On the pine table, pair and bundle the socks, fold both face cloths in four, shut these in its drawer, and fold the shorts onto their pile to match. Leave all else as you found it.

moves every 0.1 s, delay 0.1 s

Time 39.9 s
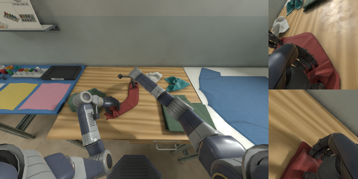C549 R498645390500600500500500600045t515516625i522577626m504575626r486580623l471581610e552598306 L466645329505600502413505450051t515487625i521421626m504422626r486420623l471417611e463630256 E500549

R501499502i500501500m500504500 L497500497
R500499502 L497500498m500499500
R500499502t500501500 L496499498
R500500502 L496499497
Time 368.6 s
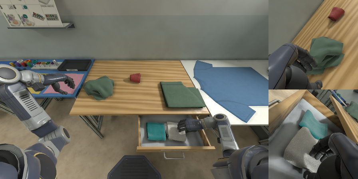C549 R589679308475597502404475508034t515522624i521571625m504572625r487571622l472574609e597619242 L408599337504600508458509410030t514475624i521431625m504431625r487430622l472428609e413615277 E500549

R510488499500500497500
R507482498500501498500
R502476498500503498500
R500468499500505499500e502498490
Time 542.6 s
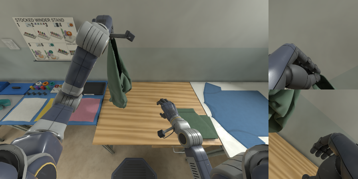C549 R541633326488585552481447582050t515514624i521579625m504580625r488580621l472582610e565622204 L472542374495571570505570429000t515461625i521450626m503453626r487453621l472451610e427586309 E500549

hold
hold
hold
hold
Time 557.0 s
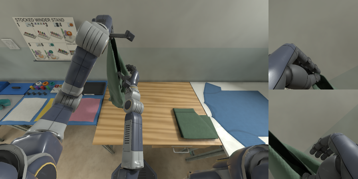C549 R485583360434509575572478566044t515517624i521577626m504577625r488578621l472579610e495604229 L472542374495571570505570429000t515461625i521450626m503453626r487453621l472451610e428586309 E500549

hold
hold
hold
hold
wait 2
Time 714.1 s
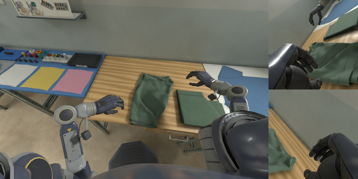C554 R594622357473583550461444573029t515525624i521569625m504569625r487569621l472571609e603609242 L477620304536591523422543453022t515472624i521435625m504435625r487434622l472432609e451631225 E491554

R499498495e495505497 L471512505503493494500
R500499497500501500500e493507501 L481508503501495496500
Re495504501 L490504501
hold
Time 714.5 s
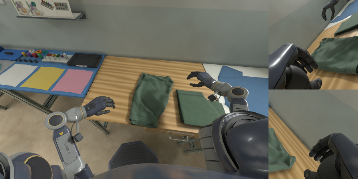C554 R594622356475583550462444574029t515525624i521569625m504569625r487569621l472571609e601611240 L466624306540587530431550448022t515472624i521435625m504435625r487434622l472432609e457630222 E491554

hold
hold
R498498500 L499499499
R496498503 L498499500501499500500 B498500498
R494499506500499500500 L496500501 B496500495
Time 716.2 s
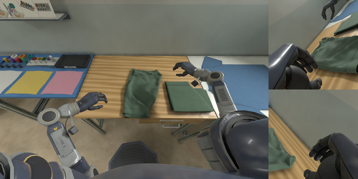C554 R575622380468583546454444568029t515525624i521569625m504569625r487569621l472571609e605606264 L453625314536587534437550440022t515472624i521435625m504435625r487434622l472432609e452631229 E491554

R475499524501496500500 L485499507500496500500 B484501479
R475498523501497500500 L485500507500496500500 B484501479
R475499523500497500500e494492528 L484500507500496500500 B485501479
R476499522500496500500e493491528 L485500506500496500500 B486501479
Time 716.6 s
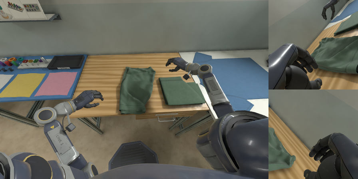C554 R564622391466583544449444566029t515525624i521569625m504569625r487569621l472571609e603604277 L447625318534587537441550436022t515472624i521435625m504435625r487434622l472432609e449631231 E491554

R476499520501496500500e491492526 L486500505500496500500 B486501480
R477499518501497500500e489494523 L487500505500496500500 B486501482
R479498517500498500500 L488499504500497500500 B487501484
R480499515500498500500 L488499503501497500500 B489501485
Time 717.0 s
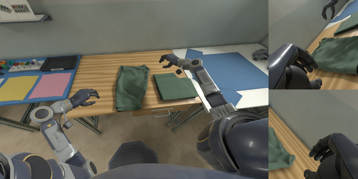C554 R553622401463583542446444562029t515525624i521569625m504569625r487569621l472571609e599600288 L441625321532587538445550433022t515472624i521435625m504435625r487434622l472432609e447632234 E491554

R482499513501497499500 L489500503501497500500 B490500486
R485500511 L491500503500498500500 B491500488
R488499509500499500500 L493499502500498500500 B493500490
R491498507500499500500 L495499501 B494500492
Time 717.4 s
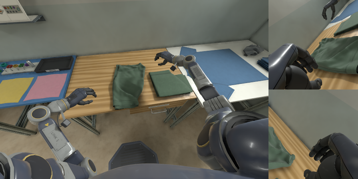C554 R546622407462583541443444560029t515525624i521569625m504569625r487569621l472571609e594598296 L436625323530587540448550431022t515472624i521435625m504435625r487434622l472432609e446632235 E491554

R492499504500499500500 L496500501500499500500 B496500495
R495500501500499500500 L497500500 B498501497
hold
R499499500
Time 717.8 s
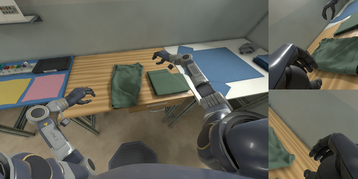C554 R542622410461583540442444560029t515525624i521569625m504569625r487569621l472571609e591597300 L434625324529587541449550430022t515472624i521435625m504435625r487434622l472432609e445632236 E491554

hold
hold
hold
E508500
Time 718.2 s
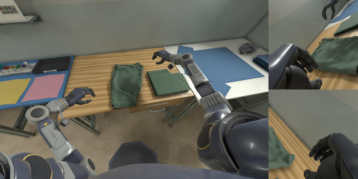C554 R542622410461583540442444559029t515525624i521569625m504569625r487569621l472571609e591597300 L434625324529587541449550430022t515472624i521435625m504435625r487434622l472432609e445632236 E491554

E523500
E536500
E533500
hold
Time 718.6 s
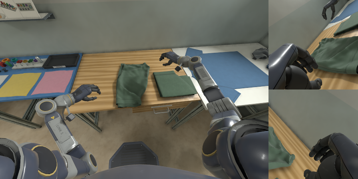C554 R560622404465583544448444565029t515525624i521569625m504569625r487569621l472571609e598597290 L444625330533587538443550435022t515472624i521435625m504435625r487434622l472432609e446632241 E497554

hold
hold
hold
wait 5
Le494500498
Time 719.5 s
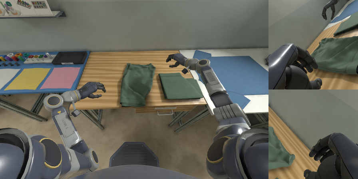C554 R568622401467583545452444567029t515525624i521569625m504569625r487569621l472571609e601597285 L449625333535587536440550438022t515472624i521435625m504435625r487434622l472432609e446632244 E500554

hold
Le494500497
hold
Le493499497
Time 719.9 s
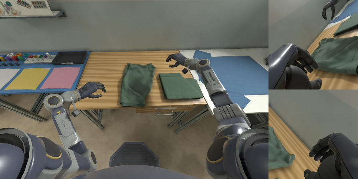C554 R568622401467583545452444567029t515525624i521569625m504569625r487569621l472571609e601597285 L449624333535587536439550438022t515472624i521435625m504435625r487434622l472432609e444632243 E500554

hold
Le492499496
Le489499495
Le488499495
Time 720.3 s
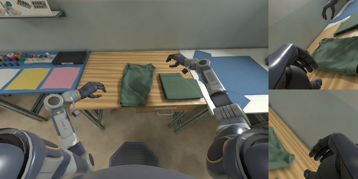C554 R568622401467583545452444567029t515525624i521569625m504569625r487569621l472571609e600597285 L449625333535587536439550438022t515472624i521435625m504435625r487434622l472432609e441631241 E500554

Le488498494
L500499499e485497493
Le482496492
Le477495490
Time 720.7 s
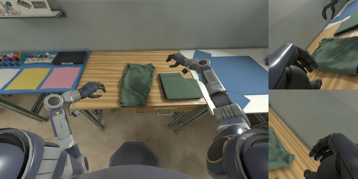C554 R568622401467583545451444567029t515525624i521569625m504569625r487569621l472571609e601597285 L449625333535587536439550438022t515472624i521435625m504435625r487434622l472432609e437631238 E500554

Le472493488
Le468490487
Le465486486
Le462482487
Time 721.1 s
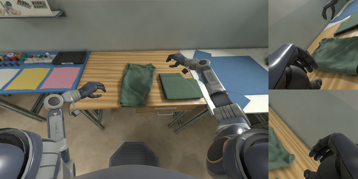C554 R568622401467583545452444567029t515525624i521569625m504569625r487569621l472571609e601597285 L449624333535587536439550438022t515472624i521435625m504435625r487434622l472432609e425627233 E500554

Le461479489
Le461477491
Le462474494
Le464471496
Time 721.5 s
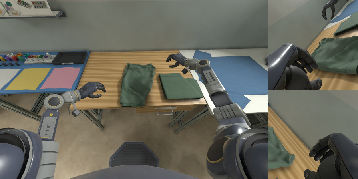C554 R568622401467583545452444567029t515525624i521569625m504569625r487569621l472571609e601597285 L449625333535587536439550438022t515472624i521435625m504435625r487434622l472432609e408618228 E500554

Le466469499
L500500499e468467501
Le470466504
Le473466506
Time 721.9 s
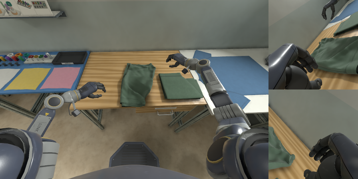C554 R568622401468583545451444567029t515525624i521569625m504569625r487569621l472571609e601597285 L449625333535587536439550438022t515472624i521435625m504435625r487434622l472432609e392604227 E500554

Le482476506
hold
R500499499
hold
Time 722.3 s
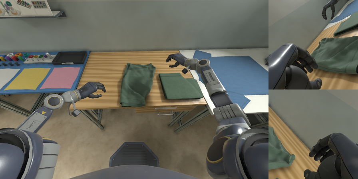C554 R568622401468583545451444567029t515525624i521569625m504569625r487569621l472571609e601597285 L449624333535587536439550438022t515472624i521435625m504435625r487434622l472432609e384594228 E500554

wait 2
L500499499
L502497500502500499500e499499502
L505494501503501497500e499499502
L508492501504502496500e500500503
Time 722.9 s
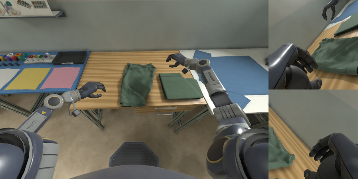C554 R568622401468583545451444567029t515525624i521569625m504569625r487569621l472571609e601597285 L449624333535586537440551439022t515472624i521435625m504435625r487434622l472432609e384594228 E500554

L509490502506502496500e500501503
L509488503508501495500e500501503
L510486504508500494500e500501503
L509485505508499494500e500502503
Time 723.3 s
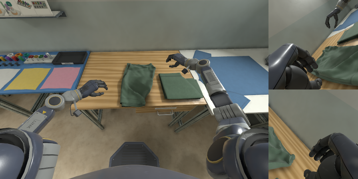C554 R568622401467583545452444567029t515525624i521569625m504569625r487569621l472571609e601597285 L453620335542580543442560445022t515472624i521435625m504435625r487434622l472432609e384594229 E500554

L508485506509498494500e500502504
L506486507509497495500e500502504
L504488508508495495500e500501504
L502491509507494495500e501502504
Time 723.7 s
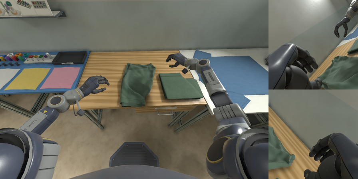C554 R568622401468583545451444567029t515525624i521569625m504569625r487569621l472571609e601597285 L457613338547570554449572452022t515472624i521435625m504435625r487434622l472432609e384594230 E500554

L499494509505493497500e501503504
L498498509503492498500e500502505
L498503508501492499500e500502505
L497508507499492501500e501502505
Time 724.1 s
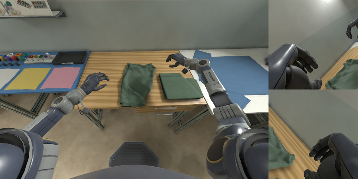C554 R568622401467583545452444567029t515525624i521569625m504569625r487569621l472571609e601597285 L457610343544563564458578453022t515472624i521435625m504435625r487434622l472432609e384594232 E500554

L497513504496492502500e500502504
L498517501494494503500e500501504
L500521498493496504500
L503523496492498505500
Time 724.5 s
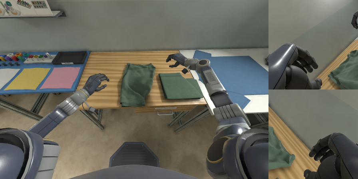C554 R568622401468583545451444567029t515525624i521569625m504569625r487569621l472571609e601597285 L455616345535567565462574444022t515472624i521435625m504435625r487434622l472432609e384595233 E500554

L505523492491500506500e499500506
L507523489491501505500e501503503
L510525484489504506500e501503503
L511521484490505505500e500501504
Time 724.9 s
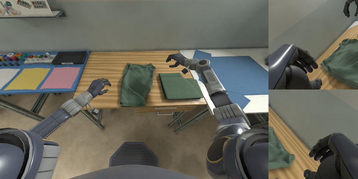C554 R568622401467583545452444567029t515525624i521569625m504569625r487569621l472571609e601597285 L457627343529577556458563435022t515472624i521435625m504435625r487434622l472432609e384596235 E500554

L511517485492506504500e500500505
L511515485493506503500e499500504
L510512485494506502500e499500504
L509509487495506501500e499500503
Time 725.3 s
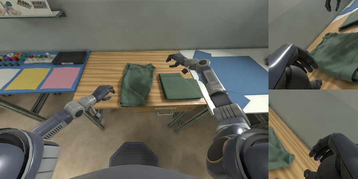C554 R568622401468583545451444567029t515525624i521569625m504569625r487569621l472571609e601597285 L462636335528586543448551431022t515472624i521435625m504435625r487434622l472432609e384596236 E500554

L507507489496505501500e500500503
L506505491498504501500e500499503
L504502494499502500500
L501500497499501500500
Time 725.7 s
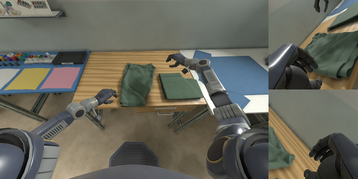C554 R568622401468583545451444567029t515525624i521569625m504569625r487569621l472571609e601597285 L465639330529589535442546433022t515472624i521435625m504435625r487434622l472432609e384596237 E500554

hold
hold
L500500499
Rt500499500i500501500m500501500r500501500l500501500
R499499494t500491500i500509500m500509500r500510500l500509500
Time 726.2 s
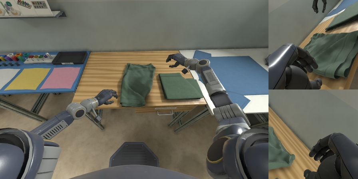C554 R568622401468583545452444567029t515525624i521569625m504569625r487569621l472571609e601597285 L466640330530589534441545433022t515472624i521435625m504435625r487434622l472432609e384596237 E500554

R497499487500499500500t500485500i500515500m500516500r500516500l500516500
R495500476499498499500r500513500
R491500465499497499500t500492500i500507500r500507500
R489500459499497499500e512510468
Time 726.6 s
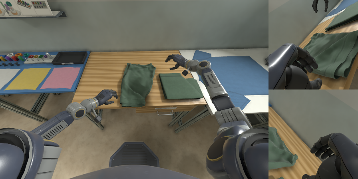C554 R567622396468584544450445567055t515512625i521582625m504582625r487583621l472585609e603599280 L466640330530589534441545433022t515472624i521435625m504435625r487434622l472432609e384596237 E500554

R487500457498496499500e511508468
R485501457498496499500e508508469
R484503458498496499500e504508470
R483503459498496499500e502508471
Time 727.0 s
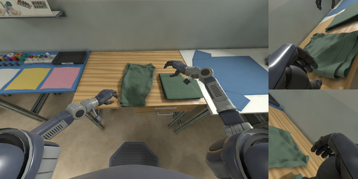C554 R560623375467585541445447565060t515509625i521584625m504585625r487584622l472587609e608604262 L466640330530589534441545433022t515472624i521435625m504435625r487434622l472432609e384595237 E500554

R482503460498496499500e501508473
R482504462498496499500e498508473
R481505463499497500500e495508473
R480508463499497500500e493510472
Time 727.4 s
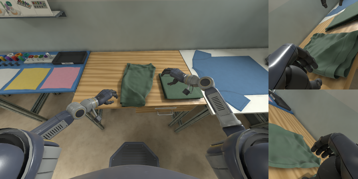C554 R554625360466586537441450564060t515509625i521584625m504585625r487584622l472587609e607607252 L466640330530589534441545433022t515472624i521435625m504435625r487434622l472432609e384596238 E500554

R478511464e490512472
R477514466500498500500e486512471
R476517467500498500500e485510471
R475519468500498500500e489505474
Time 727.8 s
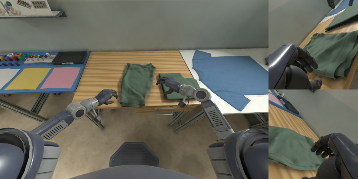C554 R544629344465586536440450562060t515509625i521584625m504585625r487584622l472587609e602613239 L466640330530589534441545433022t515472624i521435625m504435625r487434622l472432609e384596238 E500554

R474519470500498500500e504492481
R479516475499498500500e516484491
R486512483e516484498
R492507490e510490501
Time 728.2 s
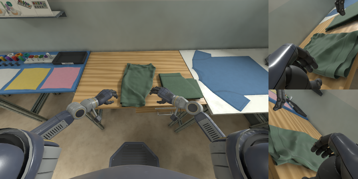C554 R534638331464586535438450560060t515509625i521584625m504585625r487584622l472587609e603611230 L466640330530589534442545433022t515472624i521435625m504435625r487434622l472432609e384596238 E500554

R497502495500499500500
hold
R500499500
Lt500501500i500499500m500498500r500499500l500498500
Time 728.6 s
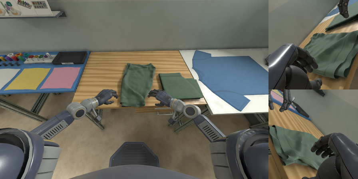C554 R531640329464587535438450560060t515509625i521584625m504585625r487584622l472587609e606608230 L466640330530589534441545433022t515472624i521435625m504435625r487434622l472432609e384596238 E500554

R498501500 L501500500t500510500i500490500m500490500r500490500l500490500
R495502501501499501500e503498507 L502502502501501499500t500514500i500486500m500486500r500486500l501488500
R491504503501498502500e507496513 L504506503502503498500l501490500
R488506505501498502500e503501514 L504509505503504497500l500494500
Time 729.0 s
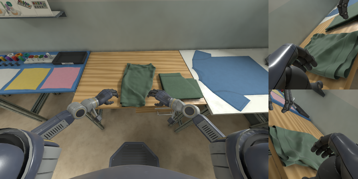C554 R530640330463586535438449559060t515509625i521584625m504585625r487584622l472587609e606608231 L466640331531589534441546433039t515480624i521426625m504426625r487426622l472424609e383595239 E500554

R486507505502497502500e495507511 L503510507503504497500e483454554
R486507505503497502500 L503510507504504497500
R488508505503497502500 L503509506505504496500
R491508504502497502500 L504508505504505496500e506480538
